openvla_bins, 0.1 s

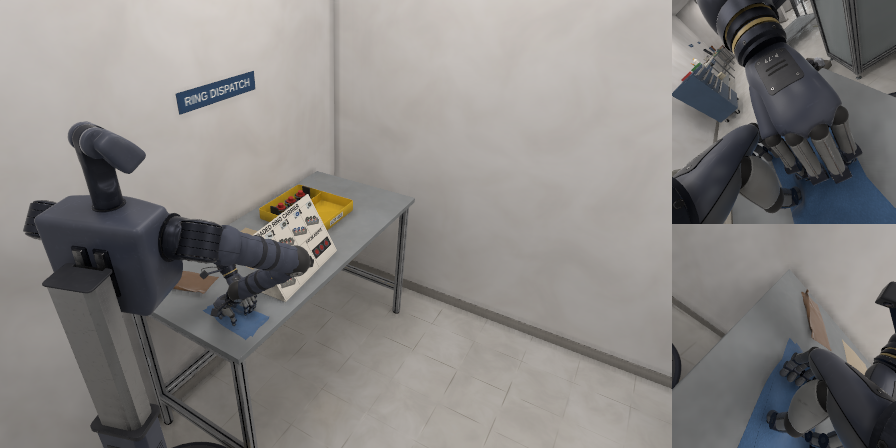R -412 362 1795, 9 79 60, -79 -32 53, 52, tips 15 14 124, 21 81 125, 4 80 125, -12 80 122, -28 83 109. L -374 330 1849, -2 87 49, -79 -31 52, 52, tips 15 -13 125, 21 -80 125, 4 -81 126, -13 -81 122, -27 -83 109. Base. Camera 1246, 0 -86 -51

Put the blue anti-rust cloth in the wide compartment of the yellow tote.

128 128 128 128 128 128 139 128 128 128 128 128 128 128 128 128 128 128 128 128 128 128 128 128 128 128 128 128 138 128 128 128 128 128 128 128 128 128 128 128 128 128 128 128 128 128 128
